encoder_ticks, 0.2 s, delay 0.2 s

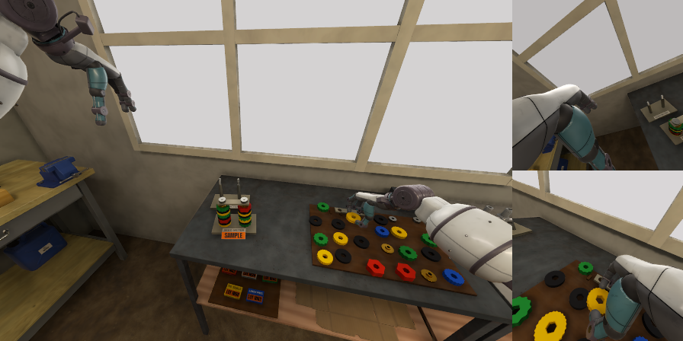R joints 60 53 -45 85 72 -52 14, 795 -350 68, -4 28 -96, 99 17 1, 31, tips 23 23 138, 24 93 139, 9 55 80. L joints 93 63 -36 102 66 -104 34, 668 461 530, 0 0 -100, -99 -17 0, 119, tips 22 14 152, 30 -130 154, 6 -130 154. Torso joints 524. Base. Camera 172 9 661, 85 9 -52, 10 -99 0
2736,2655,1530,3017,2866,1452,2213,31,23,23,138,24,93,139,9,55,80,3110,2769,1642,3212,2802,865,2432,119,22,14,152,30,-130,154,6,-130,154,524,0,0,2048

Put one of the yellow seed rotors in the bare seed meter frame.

2799,2579,1492,3047,2777,1401,2329,15,24,32,136,25,84,137,9,55,81,3112,2769,1643,3212,2802,864,2432,119,22,14,152,30,-130,154,6,-130,154,523,0,0,2048
